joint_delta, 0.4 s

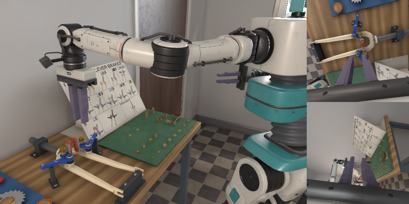R joints 32 45 -60 111 140 -27 -2, 390 51 198, 11 99 0, 0 0 -100, 22. L joints 90 113 -83 74 88 -97 86, 163 739 187, 0 0 -100, 81 59 0, 24. Torso joints 384. Base. Camera -550 754 513, 87 -32 -37, -34 -94 1

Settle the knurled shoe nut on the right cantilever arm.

done
